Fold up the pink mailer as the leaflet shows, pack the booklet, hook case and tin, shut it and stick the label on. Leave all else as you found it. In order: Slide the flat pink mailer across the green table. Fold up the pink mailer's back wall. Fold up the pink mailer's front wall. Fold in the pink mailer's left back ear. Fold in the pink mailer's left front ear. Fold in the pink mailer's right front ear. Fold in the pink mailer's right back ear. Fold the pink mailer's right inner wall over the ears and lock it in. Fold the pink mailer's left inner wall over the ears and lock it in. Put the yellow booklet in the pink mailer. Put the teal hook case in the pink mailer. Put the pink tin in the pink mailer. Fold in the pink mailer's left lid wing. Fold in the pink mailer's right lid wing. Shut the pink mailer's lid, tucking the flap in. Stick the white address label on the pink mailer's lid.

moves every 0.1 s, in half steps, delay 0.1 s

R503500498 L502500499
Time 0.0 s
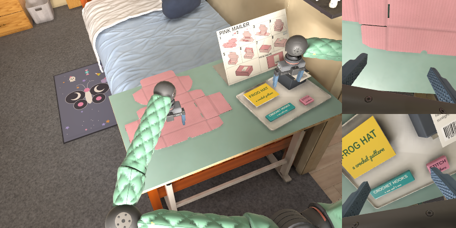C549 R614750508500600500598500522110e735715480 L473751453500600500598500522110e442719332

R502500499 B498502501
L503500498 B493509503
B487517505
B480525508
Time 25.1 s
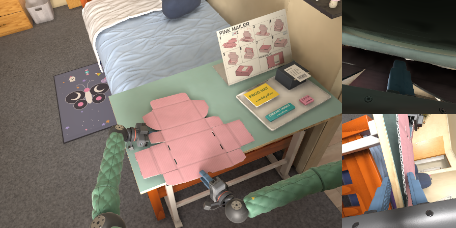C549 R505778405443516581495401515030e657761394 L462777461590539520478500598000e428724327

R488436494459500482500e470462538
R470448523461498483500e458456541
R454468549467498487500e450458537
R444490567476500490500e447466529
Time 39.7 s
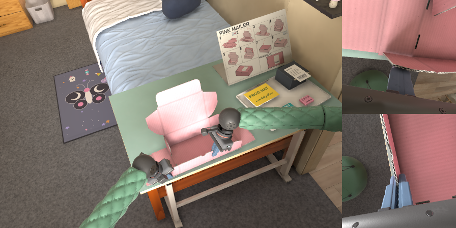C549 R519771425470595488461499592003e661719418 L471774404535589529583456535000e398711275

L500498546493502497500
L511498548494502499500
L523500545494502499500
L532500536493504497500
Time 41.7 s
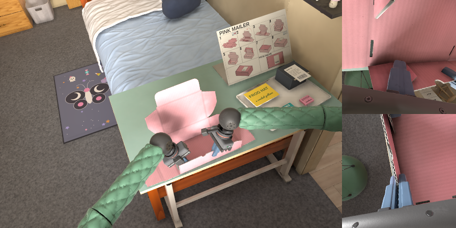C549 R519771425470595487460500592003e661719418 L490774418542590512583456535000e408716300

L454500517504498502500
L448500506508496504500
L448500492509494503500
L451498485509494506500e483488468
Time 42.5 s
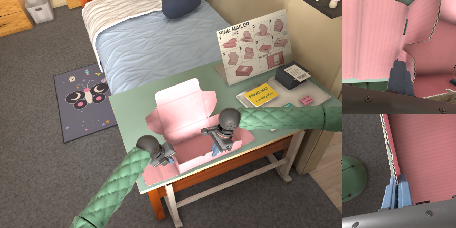C549 R519771425470595488461499592003e661719418 L472770420529592527586462534000e403711291

L495460521524490542535
L501462523525490543500
L511472526527492542500
L515490526524492539500
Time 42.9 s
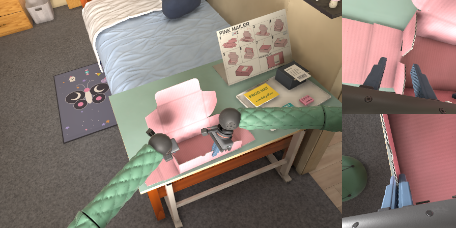C549 R519771425470595488461499592003e661719418 L470761425499590544592484536045e403706294

L518524522519492531500e524522542
L516554516514496520500e523528533
L508564509507498510500
L501556504502498503460
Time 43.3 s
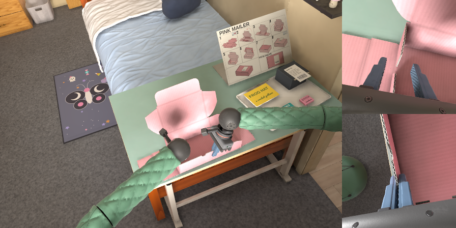C549 R519771425470595488461499592003e661719418 L473765430477580556592499539045e407710301

L498532501501500502460
L502512499500500500460
L503500498500500500478
hold
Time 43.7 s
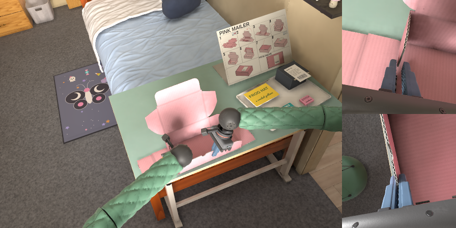C549 R519771425470595488461499592003e661719418 L473772430476579557592500540003e408714302

hold
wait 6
L503506498496500498508
L503512498492500496500
L503520498487500495500
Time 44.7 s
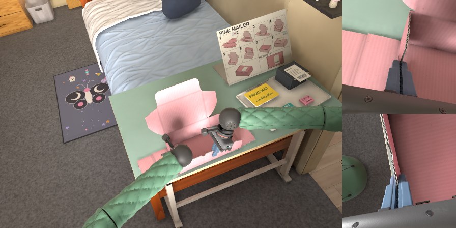C549 R519771425470595488461499592003e661719418 L473772430476579557592500539002e408714301

L502528496484500494500
L501534497480500492500
L502536499478498493500
L502534499481498494500
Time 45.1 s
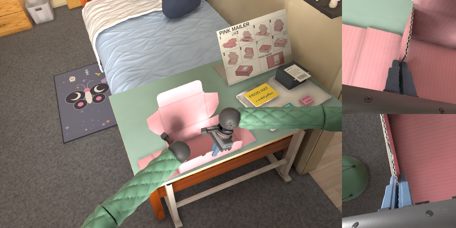C549 R519771425470595487461500592003e661719418 L473776430480586547592500539003e409714304

L501528497487498495508e512502521
L502522499492498498500
L502516499
hold
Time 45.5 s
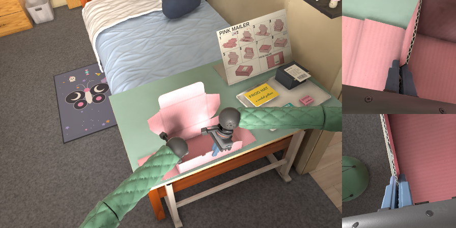C549 R519771425470595486461501592003e661719418 L473779430484591538592500539003e410713306

hold
hold
hold
L502506499499500498513
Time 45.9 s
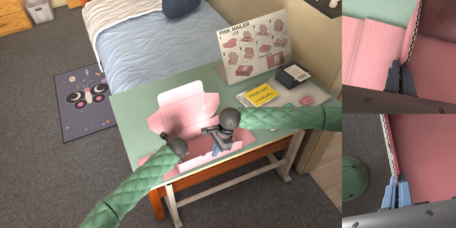C549 R519771425470595487462501592003e661719418 L473780430484591538592500539003e410713306

L501498502500502500500
L499490506512502506500
L497478507528500512500
L498472504533500513500
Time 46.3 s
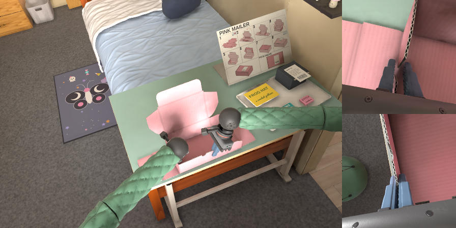C549 R519771426470595488461500592003e661719418 L473778431482588544592500538016e410713306

L499472506530500511500
L498482504520500508500
L501494502511500505500e501500502
hold
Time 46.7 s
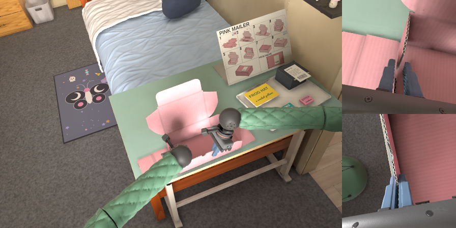C549 R519771425470595488461499592003e661719418 L472773432476578558592500538016e408715301

L502500499
hold
L502500499500500500484
hold
hold
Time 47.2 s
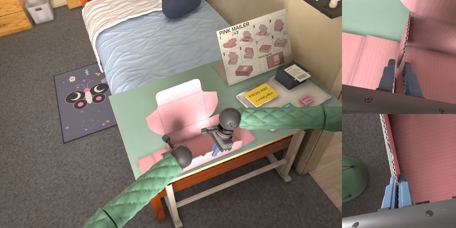C549 R519771425470595488461499592003e661719418 L472773432475577560592500538016e408714301

hold
hold
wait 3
L503508498494500499507
L502514496489500495500
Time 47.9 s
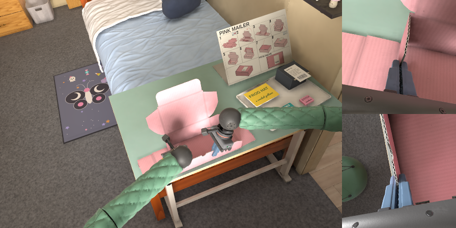C549 R519771425470595488461499592003e661719418 L472773432475577559592500538002e408714301

L504520495484500494500
L504526495481500494500
L505528494480500492500
L504528492479500490500
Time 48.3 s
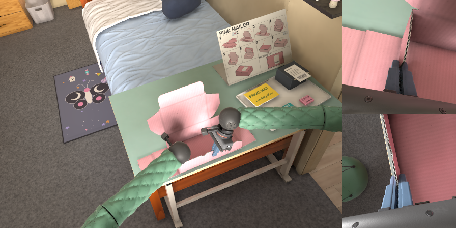C549 R519771425470595487462500592003e661719418 L473776431479584550592500538003e409714303

L503530493480500492500
L503532493481500494500
L502528496
L502518499494498499500
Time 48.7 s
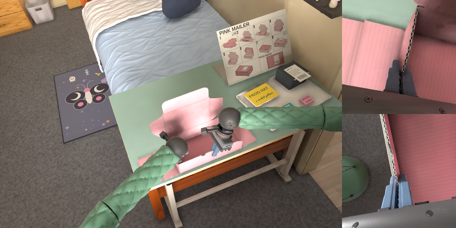C549 R519771425470595486462501592003e660719418 L473779430484591539593500538003e410713306

Le506500513
L502512499
hold
R502502499503498501527 L502512499498500501490
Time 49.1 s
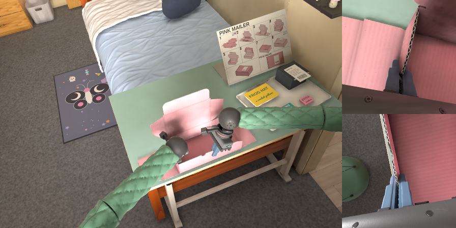C549 R519771425470595487462501592003e660719418 L473779430484591538592500538003e410713307

L502506499
R503496501 L502502499
R512476504 L502500499
R525450507503500501495
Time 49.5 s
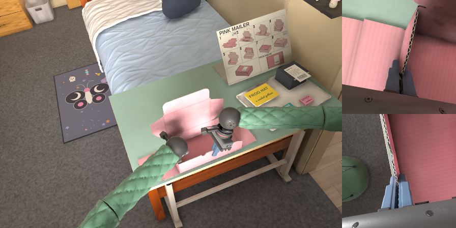C549 R519770426471595486462501592003e661719418 L473779430485591538593500538003e410713307

R540438509499510503500
R549446508492524503500
R549470508484544501500 L499500498500498500500
R547484509478560500500e550500488
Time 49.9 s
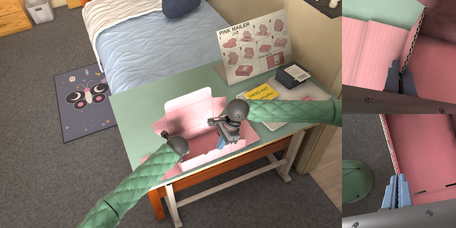C549 R526760427468594487473504596003e667715418 L475779430486592537593498537004e410713307

R549496508476566500500 L489506498
R544502504476566500500
R544504504476566500500
R541504503476566500500
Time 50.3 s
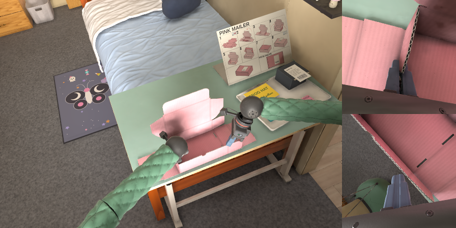C549 R536758429461591488520522595000e680716414 L473779430485591538592500538002e410713306

R541506503476566500500
R536512502476564500500
R536530507476564500500e536514478
R532550507478562500500e530520477
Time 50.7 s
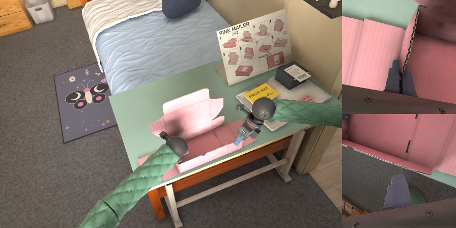C549 R544760430456590491562537569000e690719409 L473779430484591538592500538002e410713306

R523564509480556499500e517530479
R512568506483544500500e505534482
R502546513490528500500
R494514523
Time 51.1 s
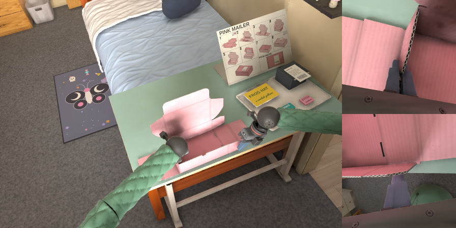C549 R548773432454589495582544536000e696724404 L473779430484591538592500538002e410713307

R489502530497498499500
R485500532494496499500
R477500533493496497500
R467500530495496496500
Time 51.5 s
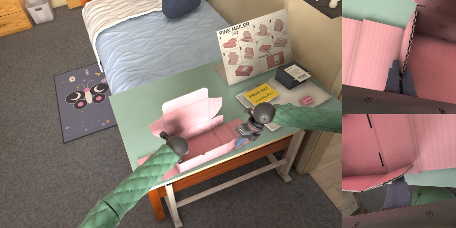C549 R546774439455589492583545534000e692725405 L473779430484591538592500539002e410713307

R458500524495496496500
R453500516493496497500
R452500504493498497500
R453498496494498499500
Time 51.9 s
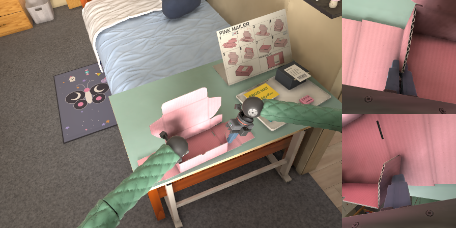C549 R537774444458590486583544534000e681726409 L473779430483591538592500540003e410713307

R458498488496496498500e448500516
R462500480495496496500e451500514
R467500474493496497500e458504509
R473502468494498499500
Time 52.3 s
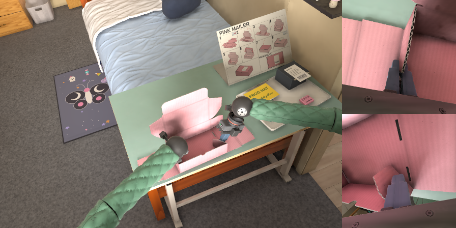C549 R528774441460590481583544535000e671726412 L473779430484591538592500539003e410713307

R482500466497498499500
R488500465497498499500
R493500468
R497502475
